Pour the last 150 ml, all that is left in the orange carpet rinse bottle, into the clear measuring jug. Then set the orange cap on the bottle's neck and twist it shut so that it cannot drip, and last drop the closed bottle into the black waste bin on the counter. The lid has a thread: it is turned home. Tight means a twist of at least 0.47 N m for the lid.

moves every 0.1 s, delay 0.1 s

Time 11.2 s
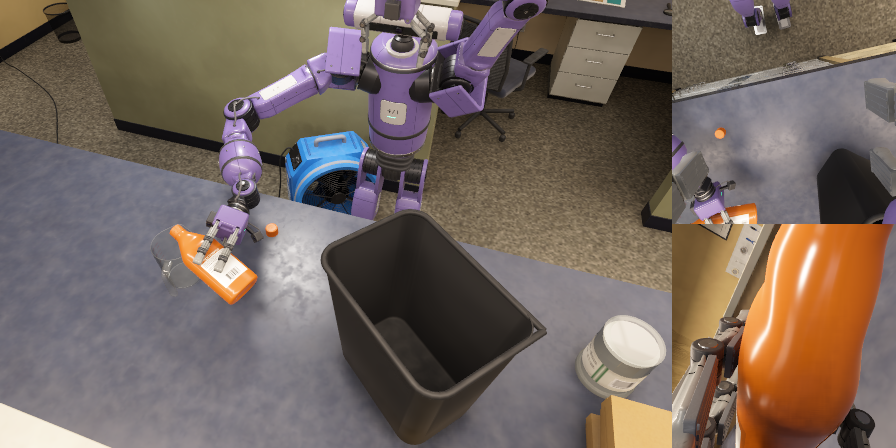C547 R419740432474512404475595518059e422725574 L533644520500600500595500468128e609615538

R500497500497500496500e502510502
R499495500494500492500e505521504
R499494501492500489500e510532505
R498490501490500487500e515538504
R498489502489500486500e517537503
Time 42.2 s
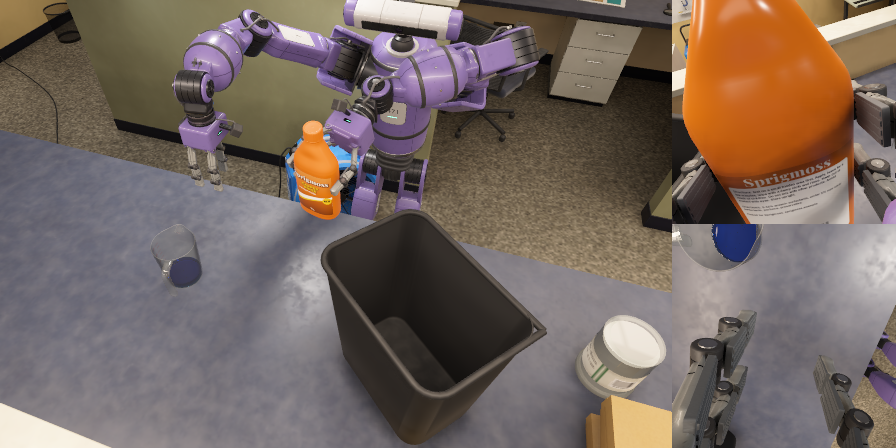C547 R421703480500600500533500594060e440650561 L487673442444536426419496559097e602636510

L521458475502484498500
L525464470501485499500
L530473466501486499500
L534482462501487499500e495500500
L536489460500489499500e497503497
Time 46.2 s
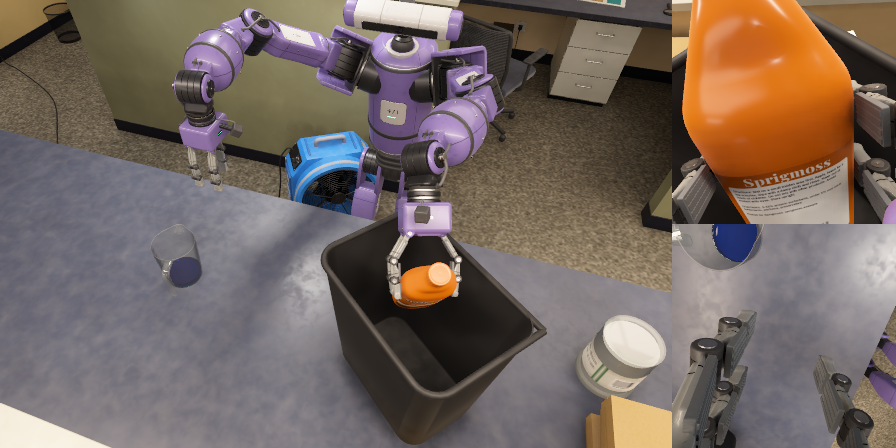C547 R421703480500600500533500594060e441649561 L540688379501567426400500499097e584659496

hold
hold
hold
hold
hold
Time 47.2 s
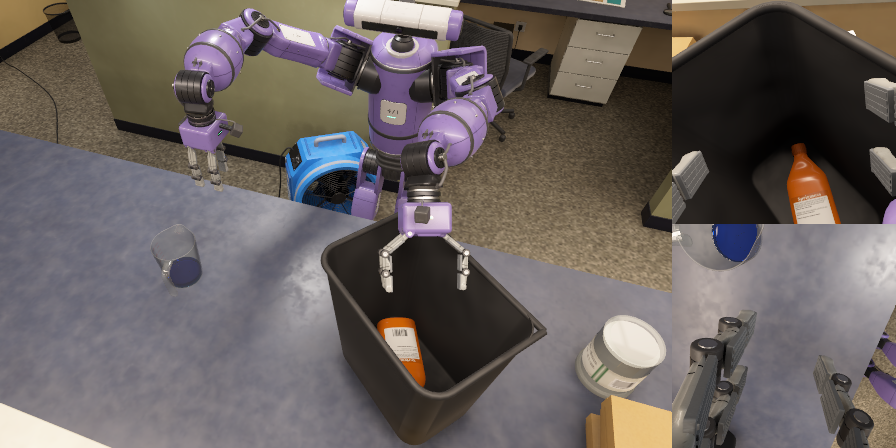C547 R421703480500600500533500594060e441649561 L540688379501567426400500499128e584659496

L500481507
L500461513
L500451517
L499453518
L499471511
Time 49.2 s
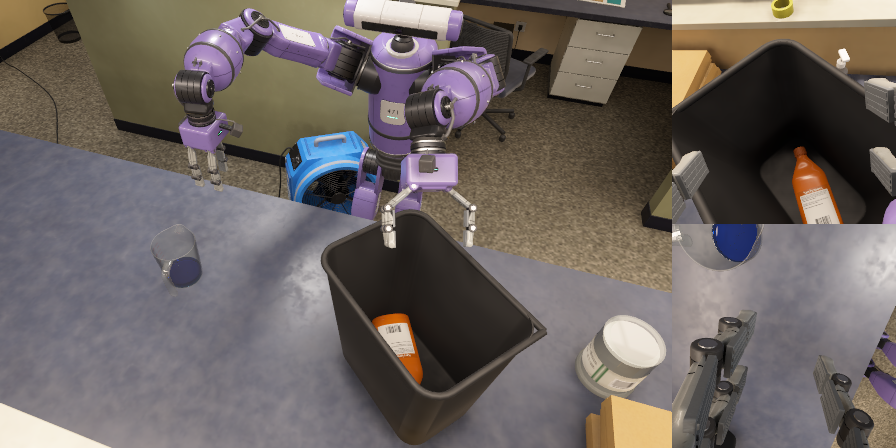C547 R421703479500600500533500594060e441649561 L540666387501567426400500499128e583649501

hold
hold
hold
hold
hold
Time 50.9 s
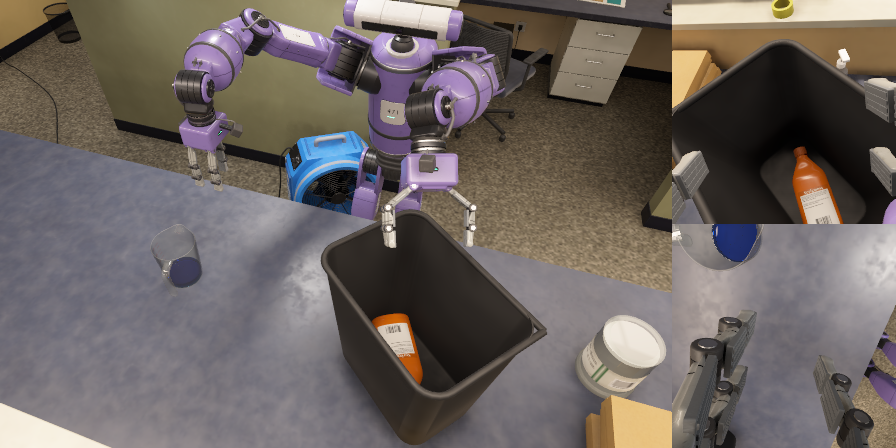C547 R421703480500600500533500594060e441649561 L541666387501567426400500499128e584649501

done
